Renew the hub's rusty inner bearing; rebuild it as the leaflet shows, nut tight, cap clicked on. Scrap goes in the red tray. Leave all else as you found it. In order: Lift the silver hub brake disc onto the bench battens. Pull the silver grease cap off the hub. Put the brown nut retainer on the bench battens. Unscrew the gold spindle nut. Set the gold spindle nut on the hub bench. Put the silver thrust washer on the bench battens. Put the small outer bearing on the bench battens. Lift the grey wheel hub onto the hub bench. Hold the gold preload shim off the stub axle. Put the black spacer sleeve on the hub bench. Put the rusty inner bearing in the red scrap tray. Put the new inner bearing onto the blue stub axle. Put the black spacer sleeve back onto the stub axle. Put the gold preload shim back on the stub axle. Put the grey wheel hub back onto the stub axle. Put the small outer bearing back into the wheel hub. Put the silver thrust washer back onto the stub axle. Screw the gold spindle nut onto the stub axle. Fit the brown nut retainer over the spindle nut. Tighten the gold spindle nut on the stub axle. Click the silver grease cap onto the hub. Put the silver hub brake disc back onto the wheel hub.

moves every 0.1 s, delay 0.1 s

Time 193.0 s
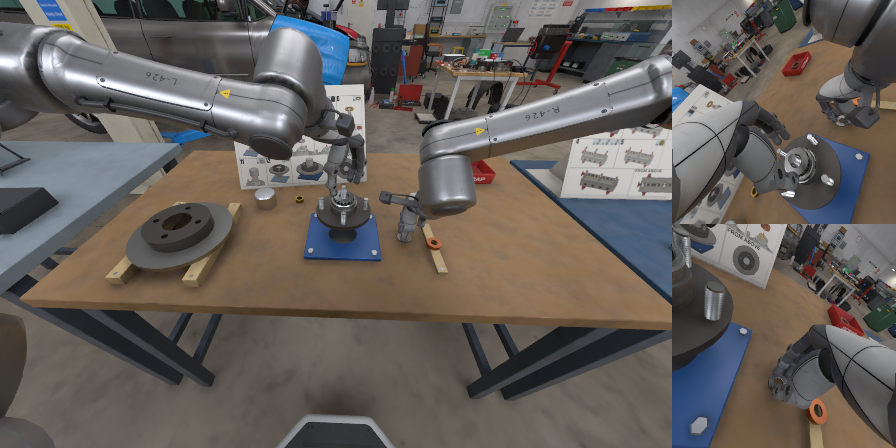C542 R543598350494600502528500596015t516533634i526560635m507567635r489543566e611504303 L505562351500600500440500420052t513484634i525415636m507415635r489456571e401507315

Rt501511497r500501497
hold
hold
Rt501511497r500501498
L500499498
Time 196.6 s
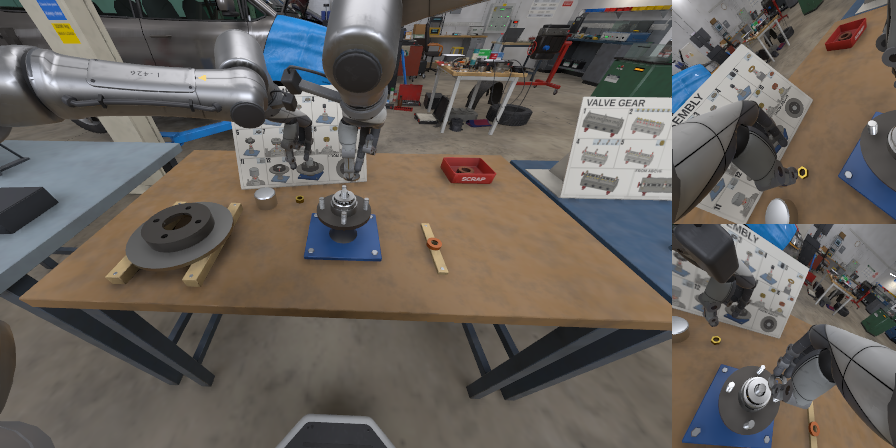C542 R507555351495600501529500596015t516533634i526560635m507567634r489546560e583482302 L477566382500600500455500411023t514478634i517424635m507453580r489456572e390513311

R499505499 L492533509500498500500t500499500i500501500e499517506
L494534506t500499500i499498500m500500501
L496534504501499500500t500499500i500499500r500499501
L498533502
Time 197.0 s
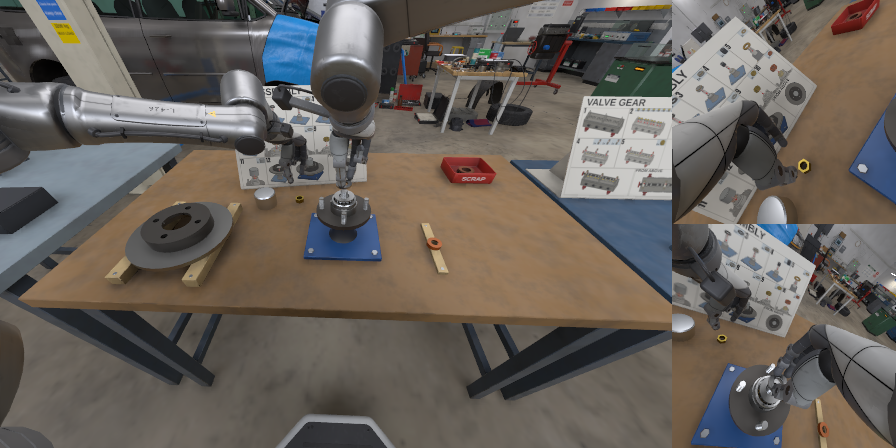C542 R504559351495600502528500596015t516533634i526560635m507567634r489546560e580483304 L473578387500600499457499410021t514476634i516425635m507452580r489457571e388520312

L499529501
L500517499
hold
L501499498
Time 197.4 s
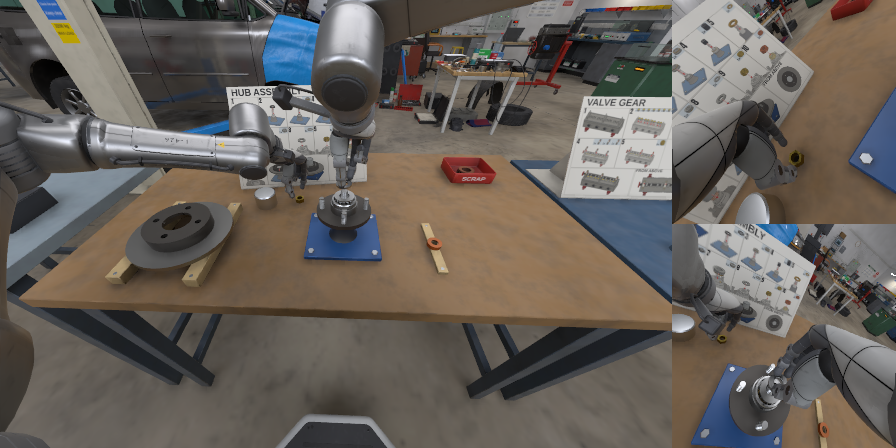C542 R504559351494600502528500596015t516533634i526560635m507567634r489546560e581483304 L472591388500600500457500410020t514475634i516424635m507453581r489456572e388528314

L501499499
hold
hold
hold
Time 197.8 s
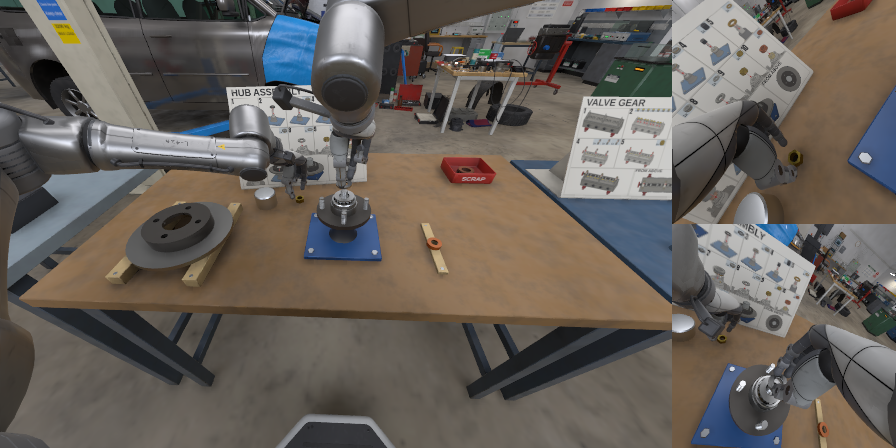C542 R504559351494600502528500596015t516533634i526560635m507567634r489546560e581483304 L472592388500600500457500410020t514475634i516424635m507453581r489456572e387528314

R502499499 L502498499
hold
hold
hold
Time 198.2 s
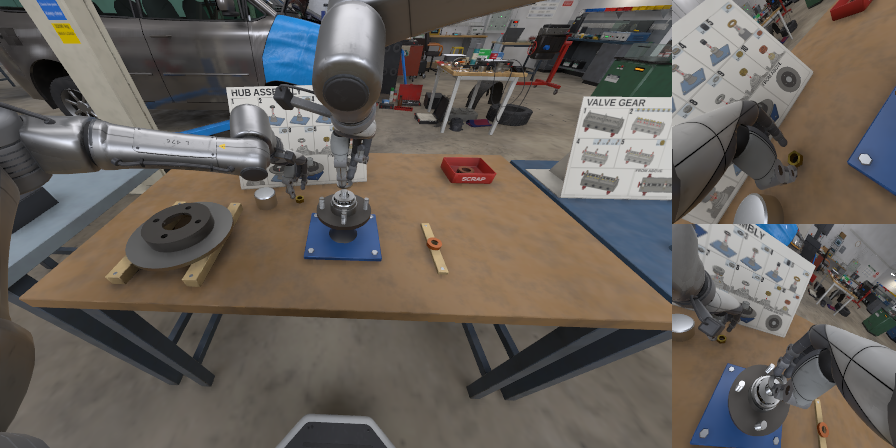C542 R505559352494600502528500596015t516533634i526560635m507567634r489546560e581483304 L472591388500600500457500410020t514475634i516424635m507453581r489456572e388528314

R500506498 L502506502
R500512498 L503512504
R501510500 L503516503
L501515501e503508504
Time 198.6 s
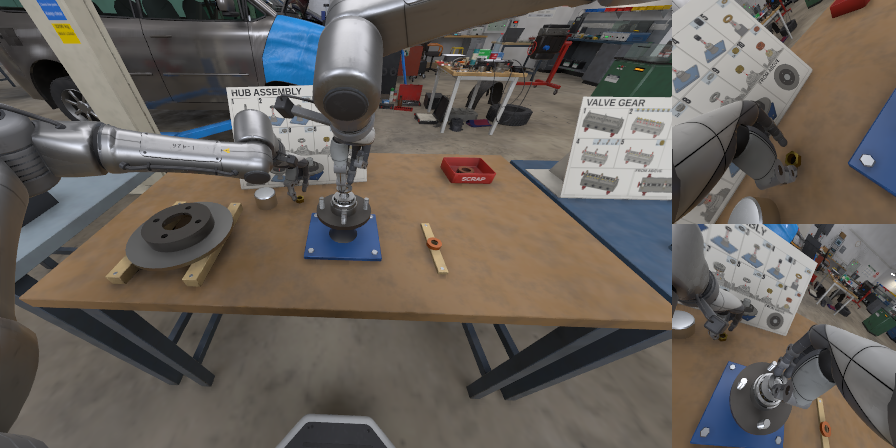C542 R505562351495600502528500596015t516533634i526560635m507567634r489546560e580484305 L473595389500600500457500410020t514475634i516424635m507453581r489456572e389529316

R501500499 L501509499
R500500498
R500501498
R500501498
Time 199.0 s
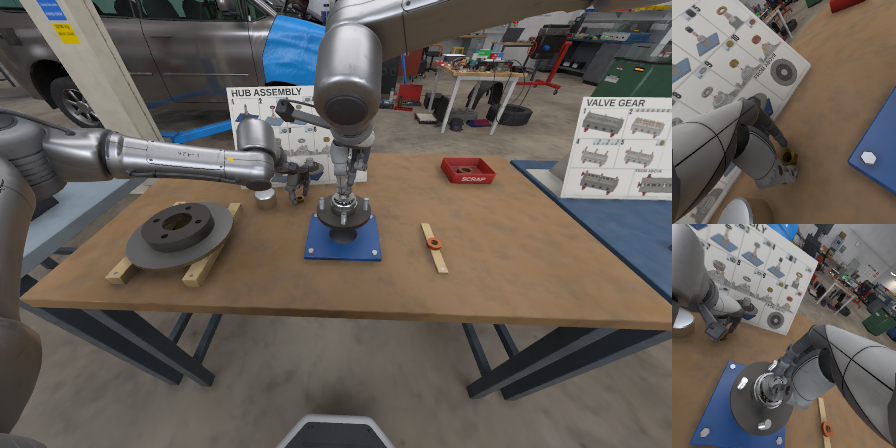C542 R504563351494600502528500596015t516533634i525560635m507567634r489546560e580485305 L473598389500600500457500410020t514475634i516424635m507453581r489456572e389531316

R501501498
hold
R502500499
R502500500 Li499499500
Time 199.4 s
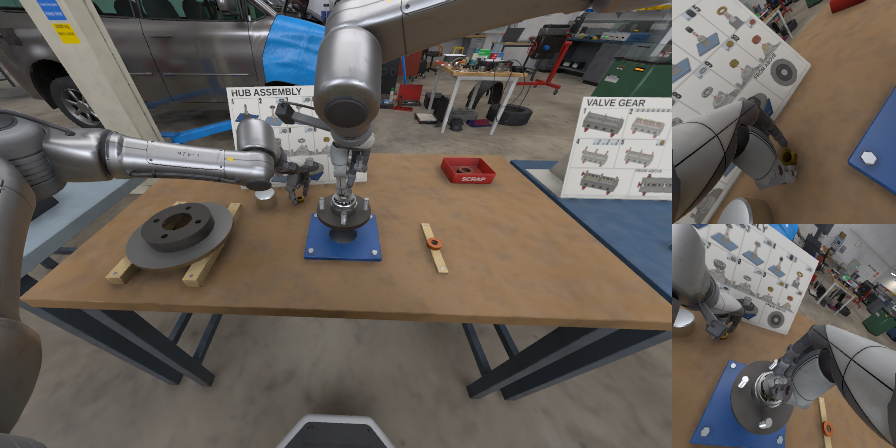C542 R505564351494600502528500596015t516533634i525560635m507567634r489546560e580485306 L473598389500600500457500409020t514475634i516424635m507453581r489456572e389531316

R502501500
R501501500
R500503500 Li500499500
R500504499
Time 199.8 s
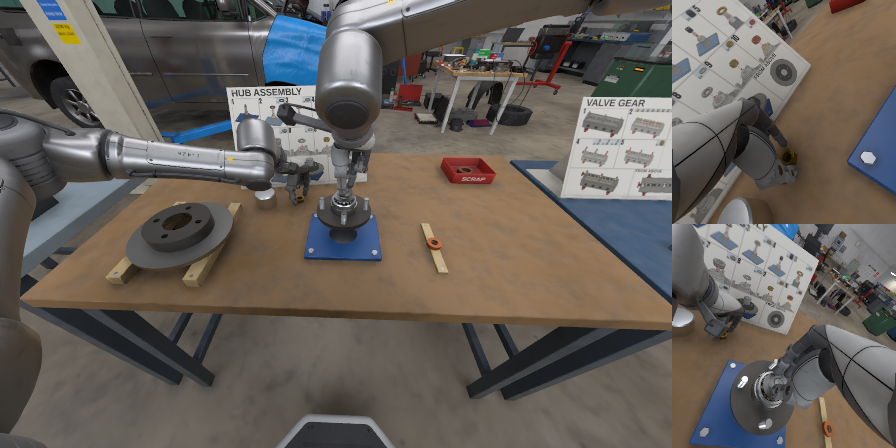C542 R505564352494600502528500596015t516533634i525560635m507567634r489546560e580485306 L473598389500600500457500410020t514475634i516424635m507453581r489456572e389531316

R500503499
R501502499
R501501499
hold
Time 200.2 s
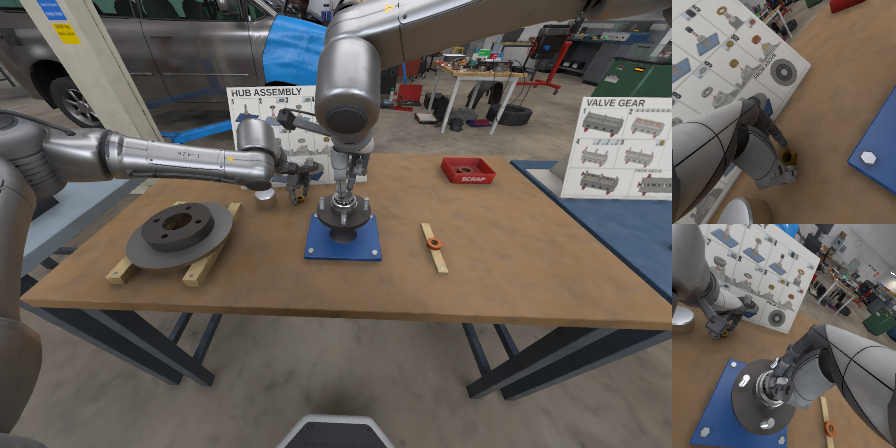C542 R505566351494600502528500596015t516533634i525560635m507567634r489546560e580486307 L473598389500600500457500410020t514475634i516424635m507453581r489456572e389531316

hold
Rt501509497i499496498m500498499 Lt500497500i500502500
Rt500501499i500505500m500504500r500499504 Lt501496500i500504500
Rt499492500i501515500m500511501r500500507
Rt498489500i500518500m500512501r500498510 Lt501496500i500505500
Rt498488501 Li500505500
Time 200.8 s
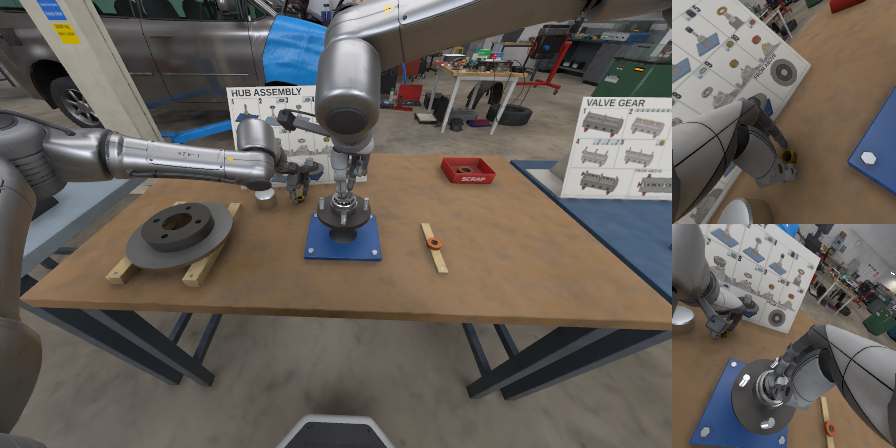C542 R505566351494600502528500596020t516532633i526565635m507571635r489545564e580486306 L473598390500600500457500410016t515472634i516426635m507453580r489456572e389531316

Rt499493500r500498504 Lt500497500i500505500
Rt500498500i500502500 Lt500497501i500506500
Li501506500
Rt500501500 Lt501496500i501504500
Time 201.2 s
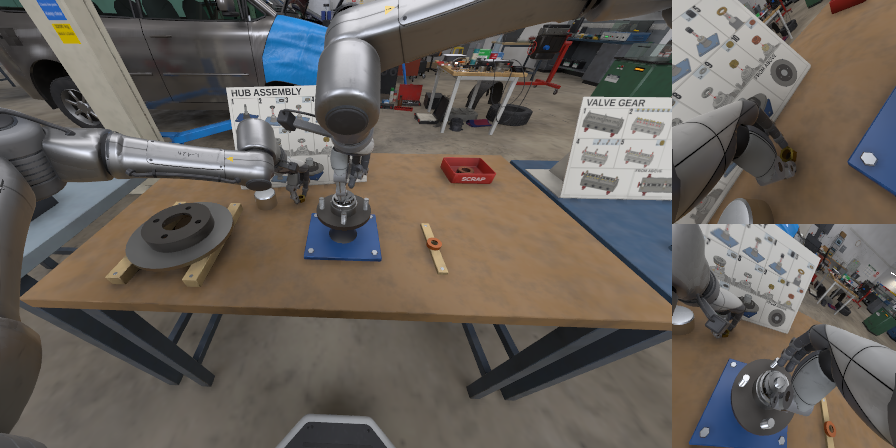C542 R505566351494600502528500596042t514521634i525579635m507579635r489543571e580486306 L473598389500600500457500410011t515469634i516429636m507453580r489456572e389531316

Lt500494498i501508498m500500499r500500499
Lt501488496i502513496m500500496r500500497
Lt502483494i503519493
Lt502483495m500500497r500500497
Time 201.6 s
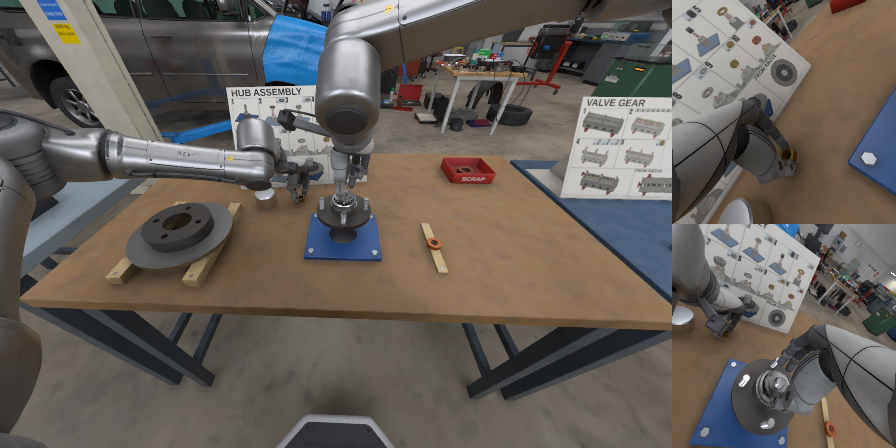C542 R505566351494600502528500596041t514522634i526579635m507579635r489543571e580486306 L473598390500600500457500410009t516467634i517432636m507453579r489456571e389531316

Lt502482495i503518494m500500497r500500497
Lt502482494m500500497r500500497
Lt502482494m500500497r500500497
Lt502482494m500500497r500500497
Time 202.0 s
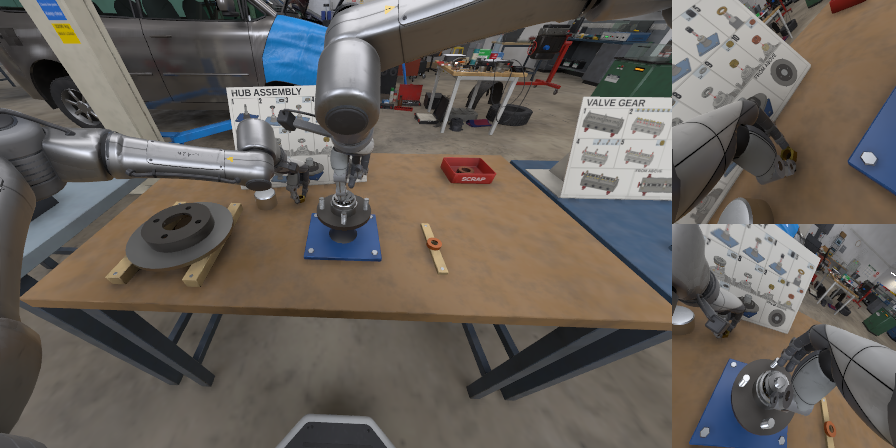C542 R505566351494600502528500596041t514522634i526579635m507579635r489543571e580486306 L473598389500600500457500409008t516467634i517433635m507452575r489456567e389531316

R501496499 L501496499t502482495m500500497r500499497
R501489499 L501490499t502483495i502518494m500500497r500499497
R508481497500505500500 L501478498t502482495m500500497r500499497
R522476494500513500500 L501467497t502482494m500500497r500499498
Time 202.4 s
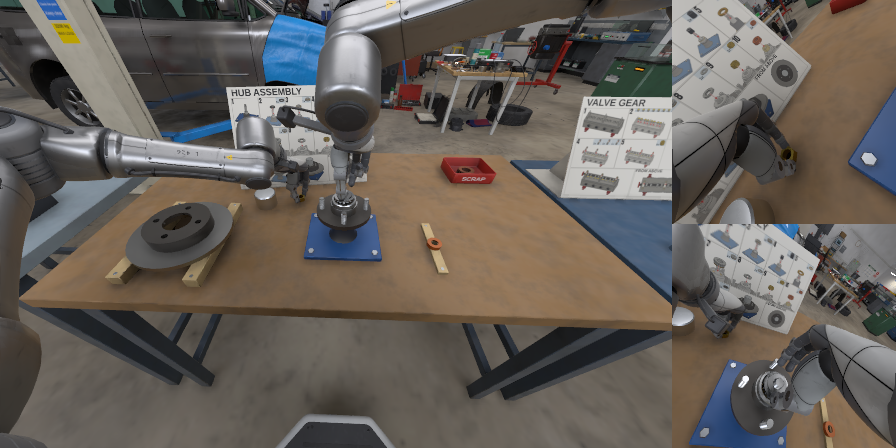C542 R505564351494600502528500596041t514522634i526579635m507579635r489543571e580485306 L473597389500600500457500410008t516467634i517432636m507452571r489455563e389531316

R536479492499521499500e512488485 L504455495t502482494m500499497
R546489490499526499500e513490486 L508446491500499501500t502482494r500498499
R550497490498529499500e514495489 L513443485t502482495
R552501490498531498500 L518446478
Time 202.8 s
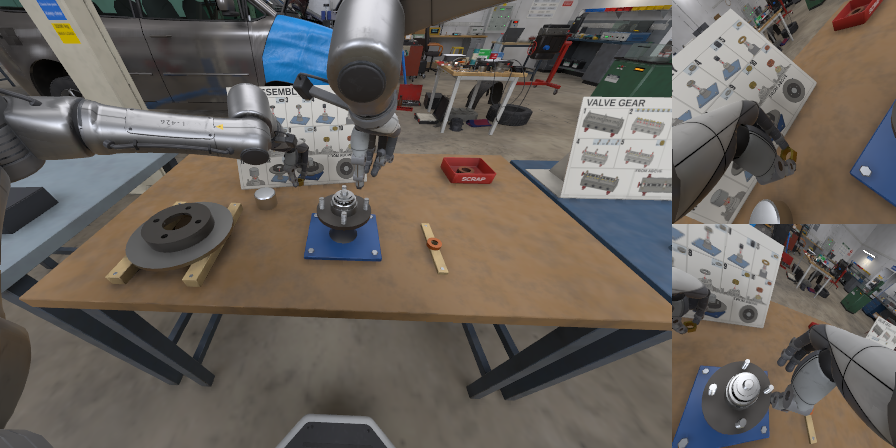C542 R518557349495600503553500585041t514522634i526579635m507579635r489543571e586480300 L474580388500600500458500409009t516467634i517432636m507451568r489454561e390521314

R552504490498531498500 L525453471500499500500e512471495
R552509490498531498500 L530460464500498500500e515472497
R552519489498530498500 L535470458499498500500e517476499
R550531490498530498500 L537480455499498500500
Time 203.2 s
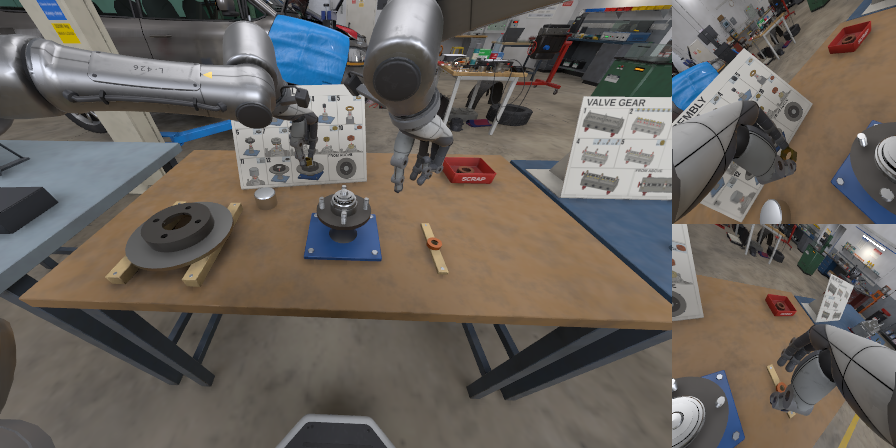C542 R539558345497600502584502554041t514522634i526579635m507579635r489543571e593480296 L483560376500600501460501409009t516467634i517432636m507451567r489453560e393509311

R543544492498526498500 L538489453499498501500
R533556494499520498500e506524519 L538495453500498501500
R522557495499513498500 L531504461
R510546496 L520515475499499500500
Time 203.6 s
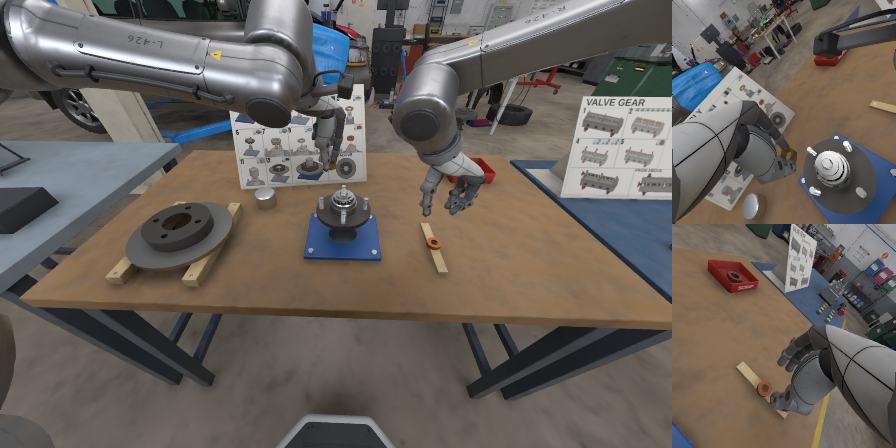C542 R555572342499600501597501523041t514522634i526579635m507579635r489543571e599488300 L497554360500600500462500407009t516467634i517432636m507451567r489453560e402501312

R503530498500502499500 L509517487
R500513499
R499502499500500500500 L500501497
R499499498
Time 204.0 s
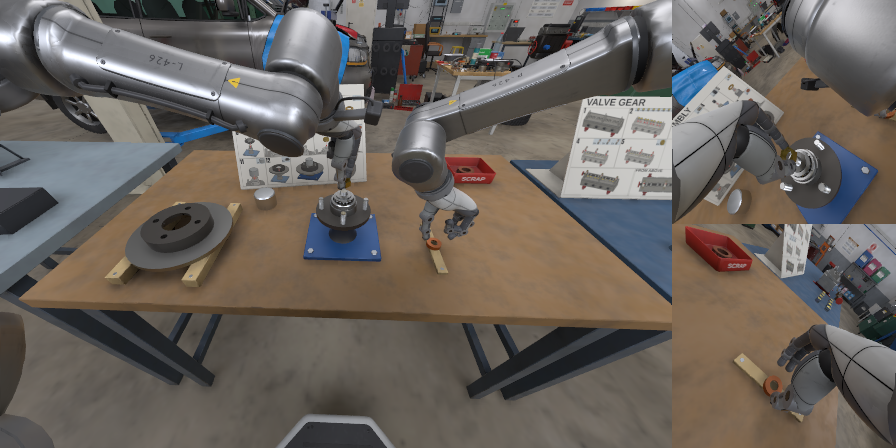C542 R559590341500600500599500515041t514522634i526579635m507579635r489543571e598495305 L504560351499600500464500407009t516467634i517432636m507451567r489453560e406501314

hold
hold
L499500500
R499499500 L499500500
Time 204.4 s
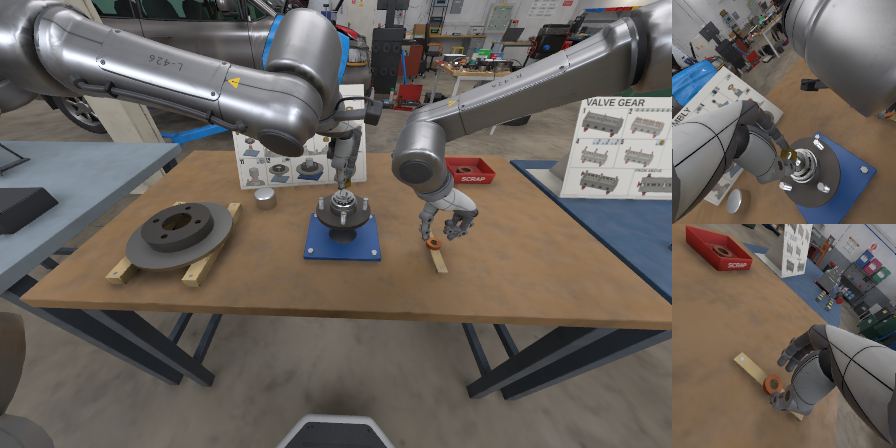C542 R559590341500600500599500515041t514522634i526579635m507579635r489543571e598495305 L505560351500600500463500407009t516467634i517432636m507451567r489453560e406502315

hold
hold
hold
R500506498 L499503499
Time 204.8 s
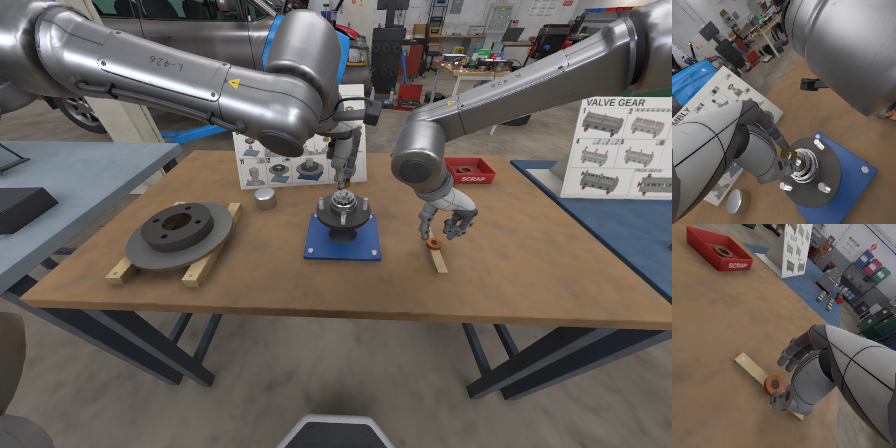C542 R559590342500600500599500515041t514522634i526579635m507579635r489543571e598495305 L504560351500600500463500407009t516467634i517432636m507451567r489453560e406502315

R500513498 L499507499
R500517499 L500510499
R500516500 L500509499
R500509499 L500506499
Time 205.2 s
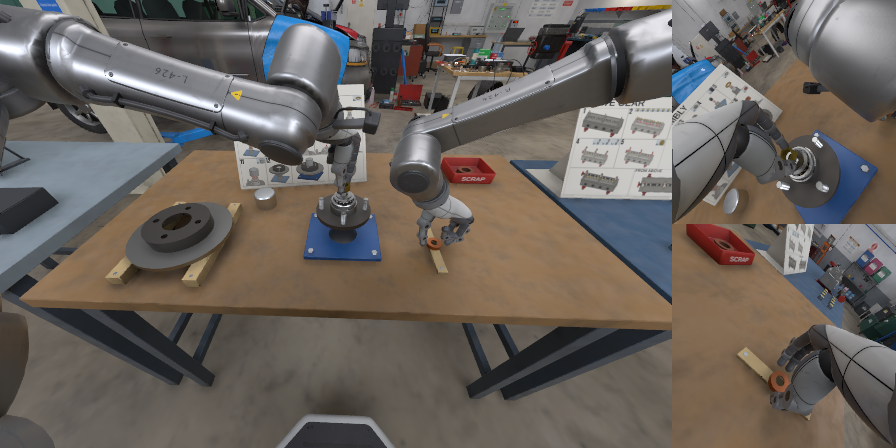C542 R559596341500600500599500515041t514522634i526579635m507579635r489543571e597497308 L504563351500600500463500407009t516467634i517432636m507451567r489453560e406503316

hold
hold
L499502499
Lt503481494i502516495
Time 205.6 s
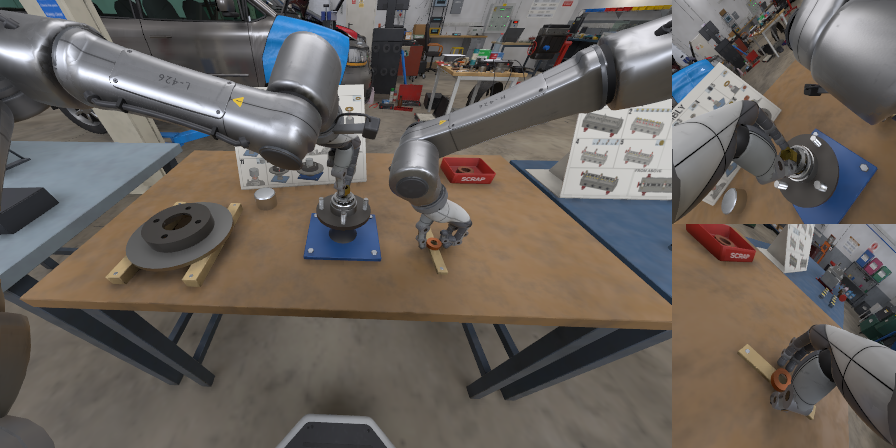C542 R559597341500600500599500515041t514522634i526579635m507579635r489543571e597499309 L504564351500600500463500407009t515468635i517433635m507451567r489453560e406504316

hold
Rt500503500i500498500m500497500 Lt501490498i501508498
Rt501505500i500496500m500495500 Lt500500501i501500500
Rm500495500 Lt500501500i500499500
Rt501504500i500496500m500495500
Rt501503500i500496500m500495500 Lt500500499i500499500
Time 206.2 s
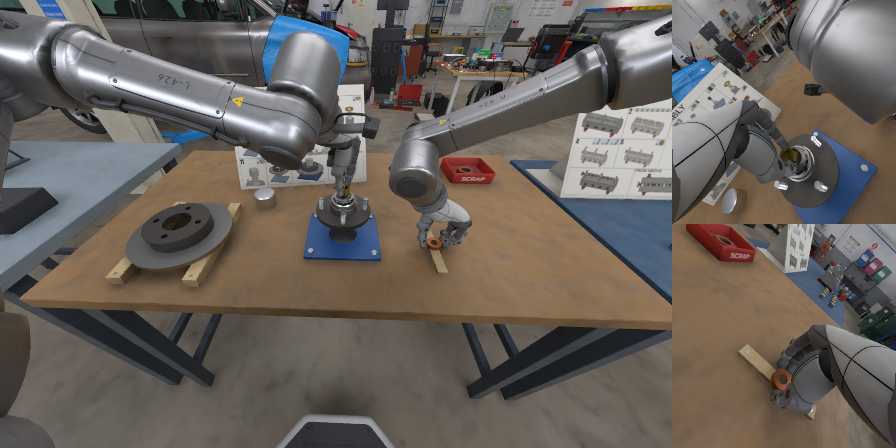C542 R559597341500600500599500515034t514526634i526576635m507575635r489543571e597499309 L504564351500600500463500407012t515470635i517432636m507451567r489453560e406504316

Rt500503500i500496500m500495500 Li500499500
Rt500499500i500496500m500500499 Lt500504500i500495500m500500501
R500500499i500496500m500501499 Lt499505500i499494500m500500502r500502505
Rt500499500i500496500 Lm500502508
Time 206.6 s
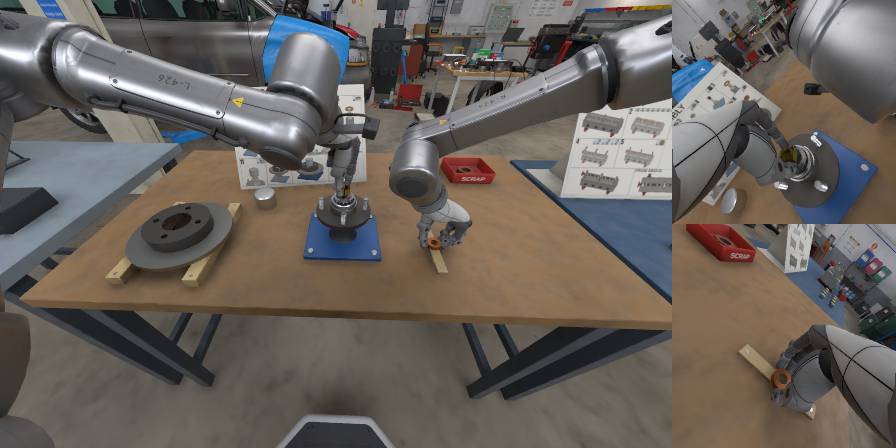C542 R559597341500600500599500515029t515527634i526572635m507572636r489543571e597499309 L504564351500600500463500407013t515471635i517431636m507451567r489453560e406504316

Rt500502500i500501500 Lt500501500m500501509r500501506
Rt501509498i499499499m500497499r500500499 Lm500501508r500501506
Rt501512498i499497499m500495499r500500497 Lm500500505r500501505
Rt500508498m500496499 Lr500502504
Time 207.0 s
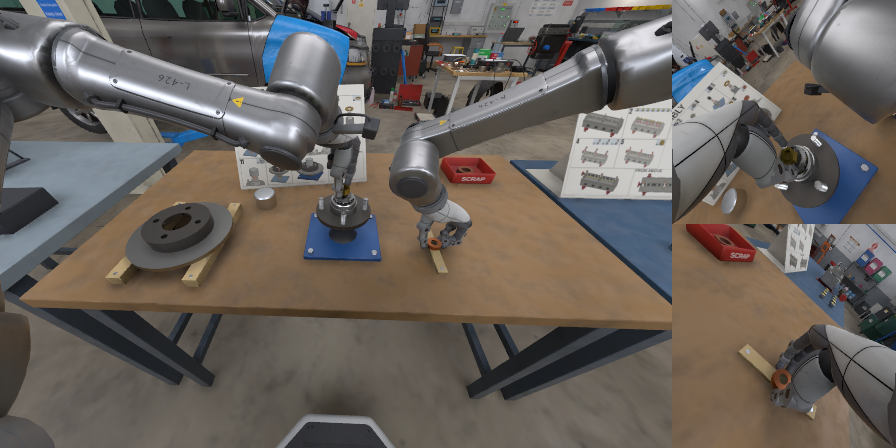C542 R559597341500600500599500515029t515527634i526571635m507573635r489543571e597499309 L504564351500600500463500407019t514475635i516425636m507453576r489455567e406504316

Rt500508499i500495499m500495499r500500497 Lm499500502r500501502
Rt500509498i499494498r500500497
Rt500510497m500494498r500500497
Rt501512497i499494498m500494498r500500497
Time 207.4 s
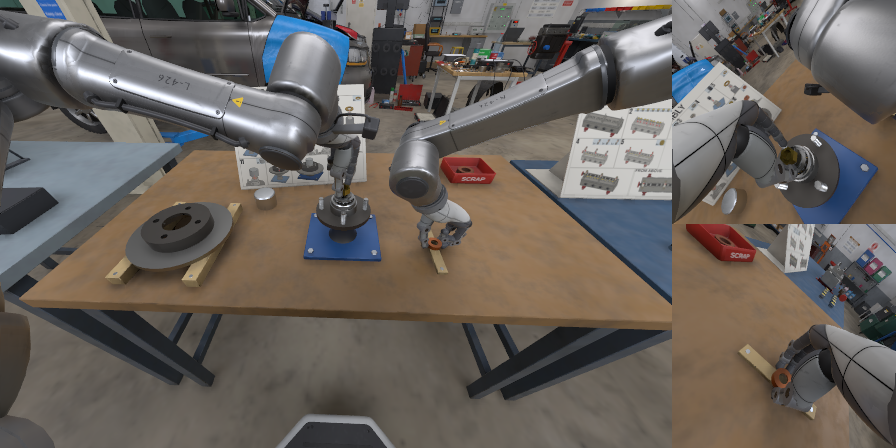C542 R559597341500600500599500515027t515528634i526570635m507572635r489543567e597499309 L504564351500600500463500407019t514474635i516425636m507453579r489457571e406504316

Rt501513497r500501497
Rt501513497m500494498r500501497
Rt500513497i499493499m500493498r500501497 L500499498
Rt500513497
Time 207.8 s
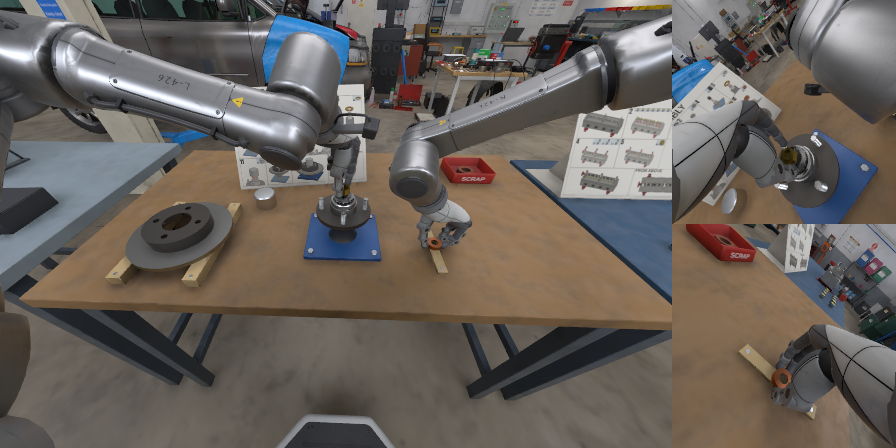C542 R559597341500600500599500515026t515528634i526570635m507572635r489544563e597499309 L504564351500600500463500407019t514474635i516425636m506453580r489457571e406504316

Rt500514497r500501498
Rt500514497i499493498
Rt500514497r500502499
R500498499t501515497
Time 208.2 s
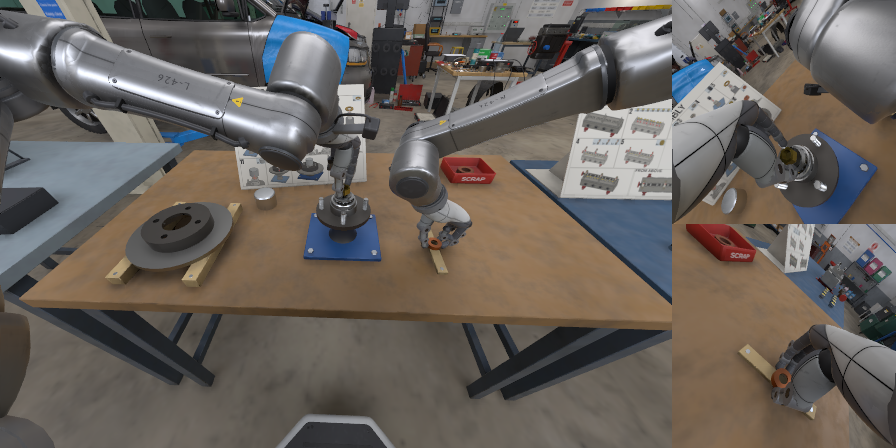C542 R559597341500600500599500515026t515528634i526570635m507571635r489545561e597499309 L504564351500600500463500407019t514474635i516425636m506453580r489457571e406504316

R500492499t501515496i499493498m499492497 L500501499
R500484499t501516496e500491494 L498503500e498501500
R502473500500498500500t501516496 L488502503e490502496
R504464500500496500500t501516496i499492498 L480500505e482504493
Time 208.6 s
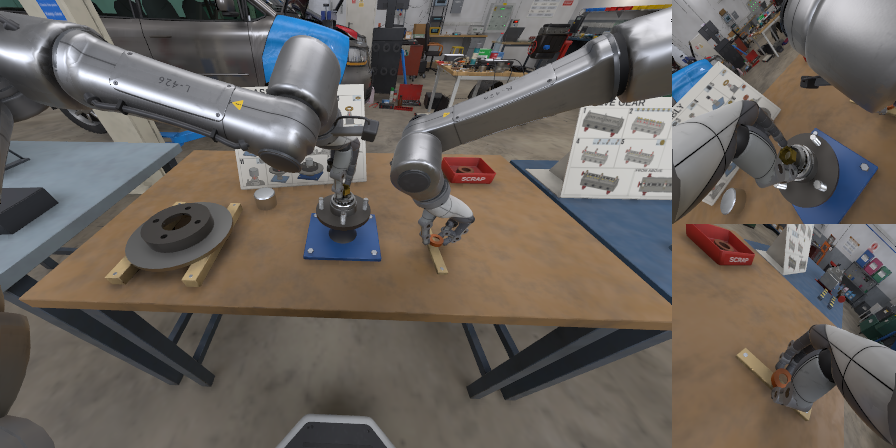C542 R559593341500600500599500515026t515528634i526569635m506571635r489547560e597497307 L504565351500600500463499407019t514474635i516425636m506453580r489457571e406504316

R508463501500492500500t501517496 L488499493e488502495
R512467503500489500500t500517496 L503499480e502497500
R516475504500487500500t500516495 L520499481e517495507
R517482504500486500500t500516495 L529499491500500500500e527497512
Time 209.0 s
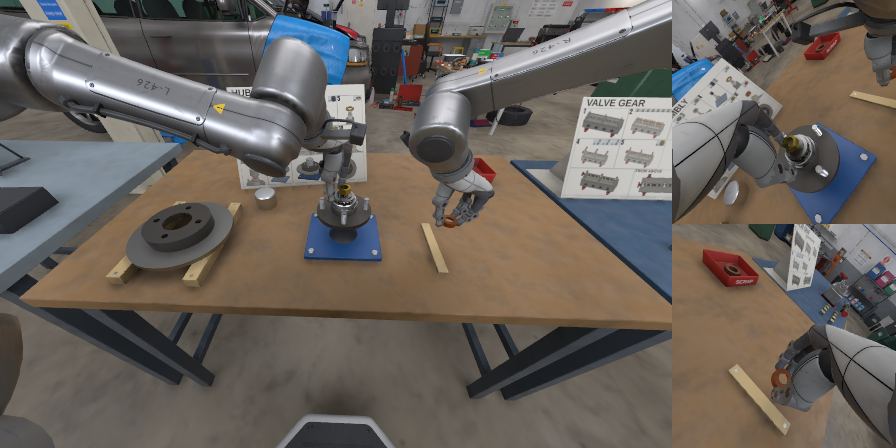C542 R564579343500600500596500528026t515528634i526570635m506571635r489547560e604490298 L501565348500600500464500407021t514474635i515421636m506453580r489457571e402504314

R516488504500486500500t500516495 L527500505i502508499e525501512
R515490504501487500500t500516496 L516499518i501508499
R514492504501487499500t500516496 L495499523i500502500
R514494504500486499500t500516496 L479500519
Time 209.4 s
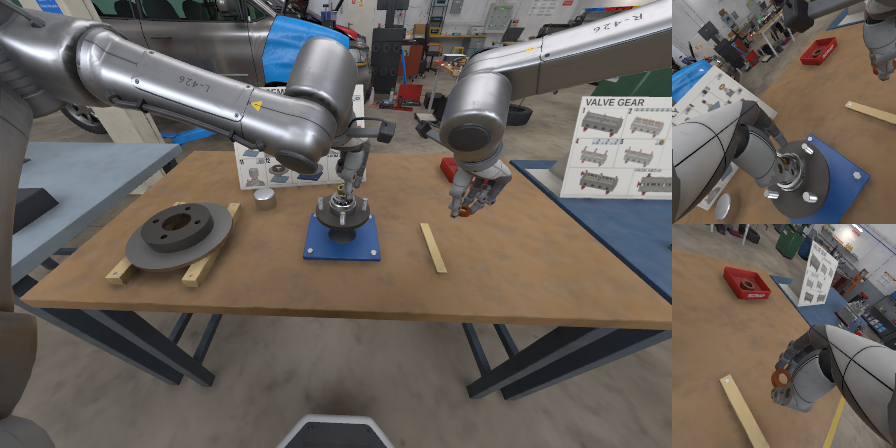C542 R570574345500600500589500546026t515528634i526570635m506571635r489547560e612489290 L509565352499600499463499407019t514474635i516425635m506453579r489457571e410504318

R514495503500486500500t500516496 L470499507i500499500
R513497505500487500500t500516496 L471500495t502490499
R514498504501487500500t500516496 L486500481t502491499
R515498503501487500500t500516496 L503499474t501498499
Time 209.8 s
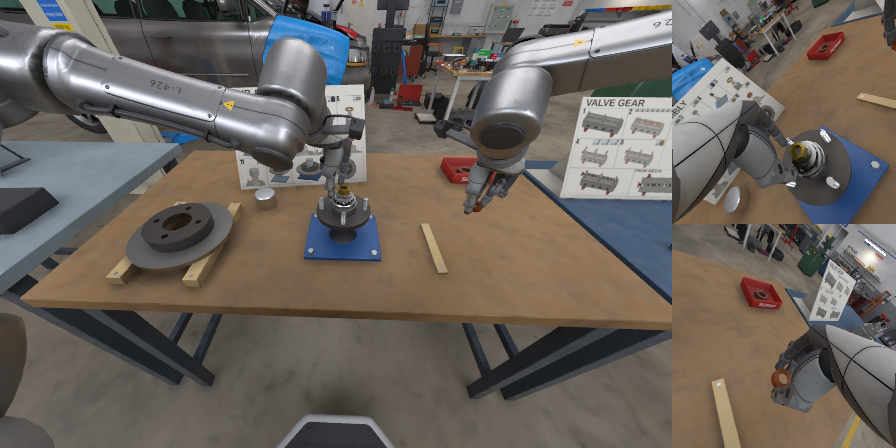C542 R576573347500600499578500563026t515528634i526569635m506571635r489547560e621491283 L499565353500600500464500407019t514474635i517425636m506453580r489457571e402506315

R514498502501488500500t500516496 L520498479e518492505
R512499502500490500500t500516496 L528499491t500502500e528494510
R507499501t500516496 L525500506i502509499e526499511
Rt500516496 L514499518
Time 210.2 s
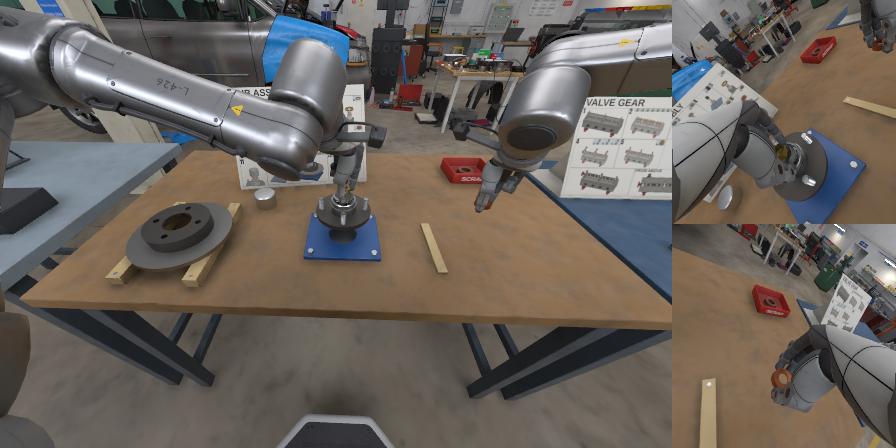C542 R582572349500600500567500575026t515528634i526569635m506571635r489547560e627494276 L507565347500600500463500407019t515473634i516422636m506453580r489457571e407503316

Rt500516496 L494499523i500502500
Rt499516496 L479500520i499500500
Rt499516496 L470499507
Rt499516496 L471499495t502490499
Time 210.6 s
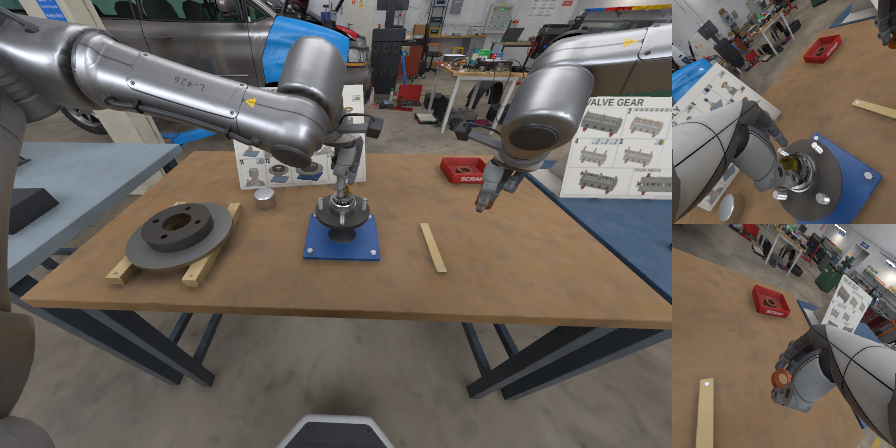C542 R581572349500600500567500575026t515528634i526569635m506571635r489547560e628495276 L506565354500600499463499407028t513483635i517425636m506453580r489457571e407505318

Rt499516496 L486499481t502491499
Rt499516496 L503499474t500498500
Rt499516496 L519499479e518493505
Rt499516496 L528500491t500502500e528494510
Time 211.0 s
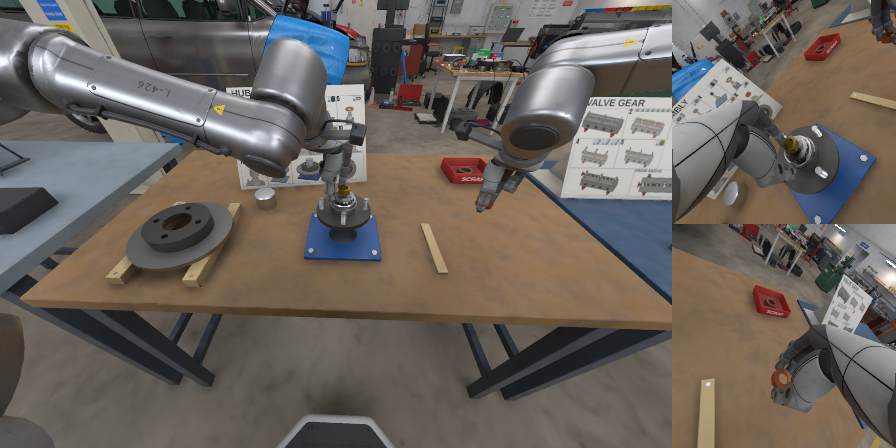C542 R582572349500600500567500575026t515528634i526569635m506571635r489547560e628495276 L501565348500600500464500407020t515472634i515420636m506453580r489457571e402505314

Rt499516496 L526500505i502508499
Rt499516496 L514499518i501507499
Rt499516496 L494499523i500502500
Rt499516496 L479499520
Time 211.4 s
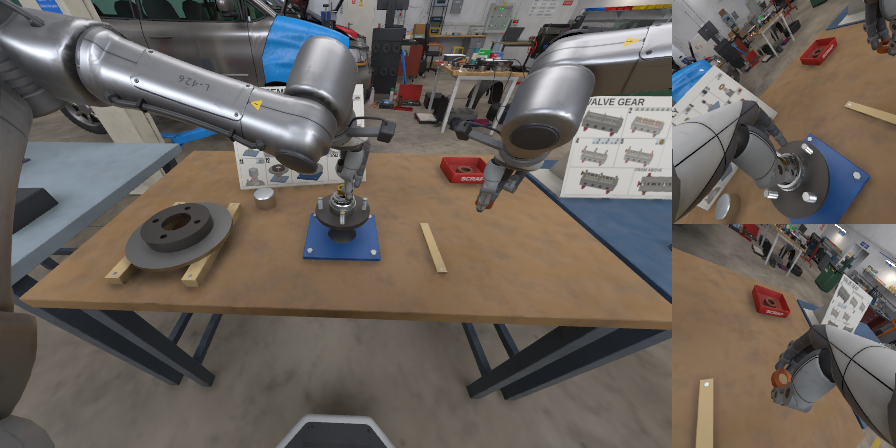C542 R582572349500600500567500575026t515528634i526569635m506571635r489547560e628495276 L509565352499600499463499407018t515474634i517425635m506453579r489457571e410504318

Rt499516496 L470499507
Rt499516496 L470500495t502489500
Rt499516496i498491497 L486500481t502491500
Rt499516496 L503499474t501498500e502493497
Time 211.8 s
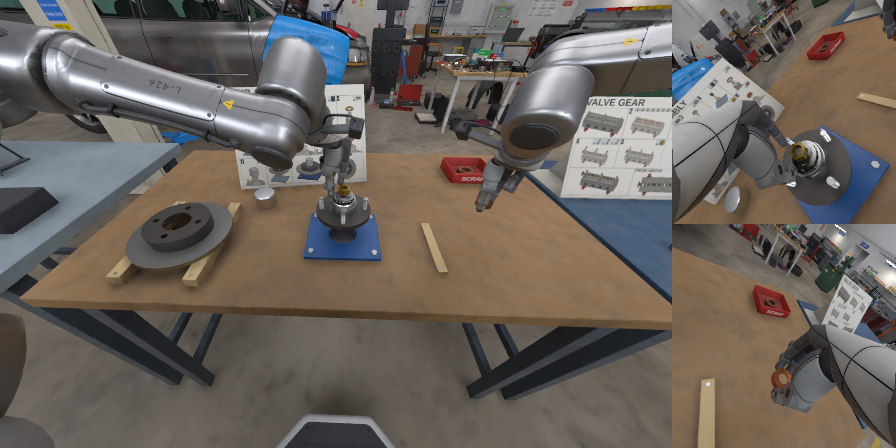C542 R582572349500600500567500575026t515528634i526569635m506571635r489547560e628495276 L499565353500600500464500407019t515474634i516425636m506453579r489457571e402506315

Rt499516496 L520498479t500501500
Rt499516496 L528499491i500501500
Rt499516496 L526500505i502508499
Rt499516496i499492498 L514499518i501507499
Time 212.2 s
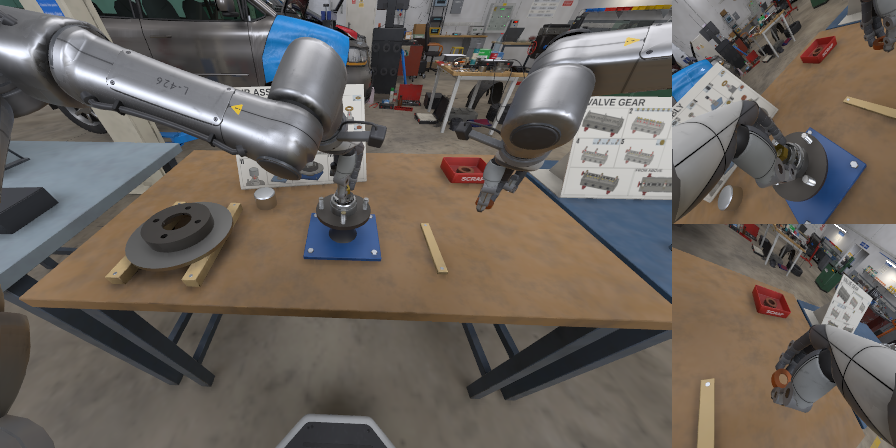C542 R582572349500600500567500575026t515528634i525569635m506571635r489547560e628495276 L507565347500600500463500407019t515473634i516422636m506453580r489457571e407503316

Rt498516496 L494499523i500502500
Rt498516496 L479499519
Rt498516496 L470499507
Rt498516496 L470500496t502490499e474501488
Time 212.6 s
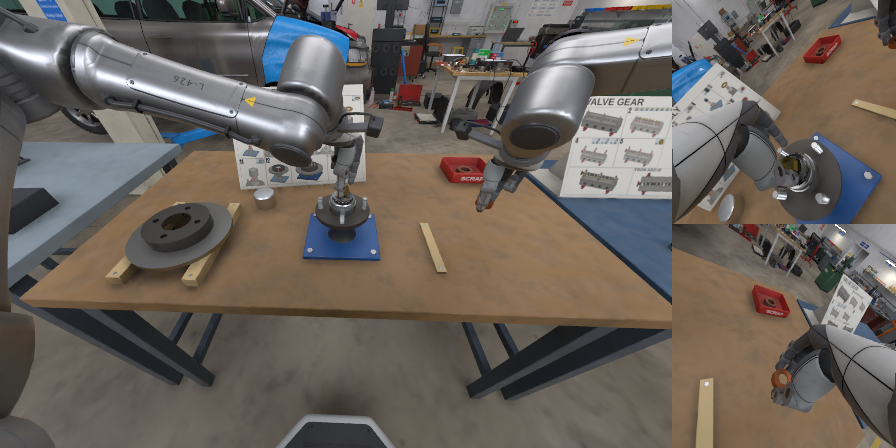C542 R581572349500600500567500575026t515528634i525569635m506571635r489547560e627495276 L506565354500600499463499407027t513483635i517425636m506453580r489457571e407505318

Rt498516496 L485500482t502492499e486496491
Rt498516496 L503499474t500498500
Rt498516496 L520498479
Rt498516496 L528499491t500501500i500501499
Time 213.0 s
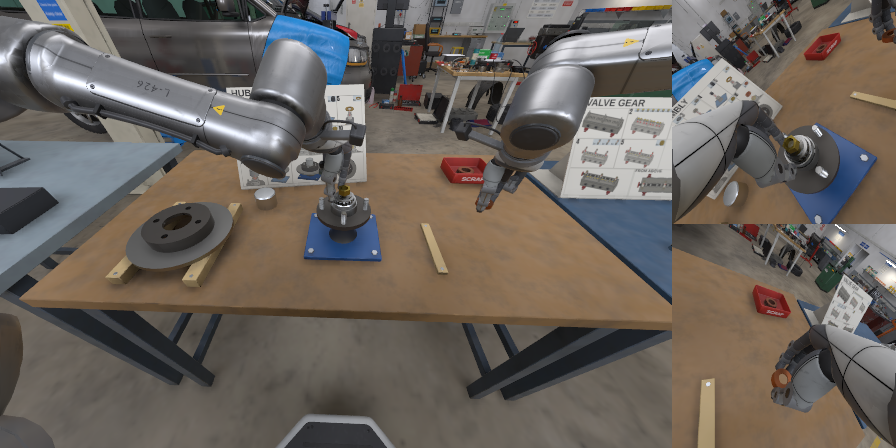C542 R582572349500600500567500575026t515528634i525569635m506571635r489547560e628495276 L501565348500600500464500407020t515473634i515421636m506453580r489457571e402504314

Rt498516496 L526500505t500501500
Rt498516496 L514499517i501506499
Rt498516496 L495499523i500501500
Rt498516496 L479500520e483505496
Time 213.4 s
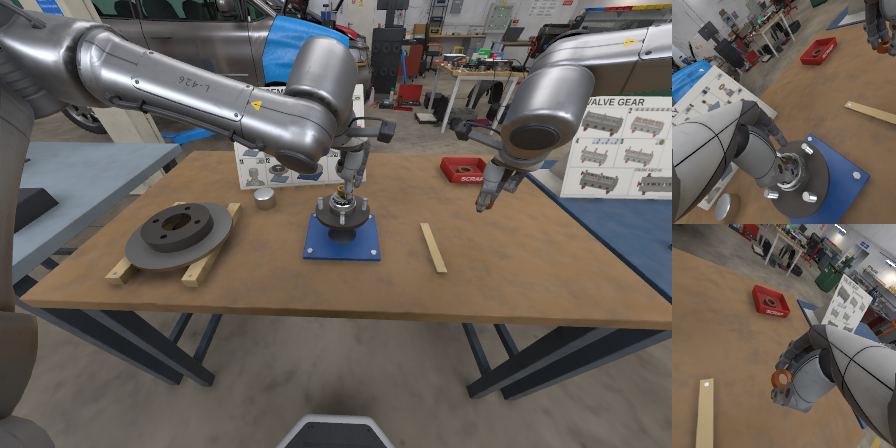C542 R582572349500600500567500575026t515528634i525569635m506571635r489547560e628495276 L509565352499600500463499407018t515474634i517425635m506453580r489457571e410504318

Rt497516496 L470499507
Rt497516496 L470499495t502489499
Rt497516496 L485500482t502491499
Rt497516496 L503499474t500498499
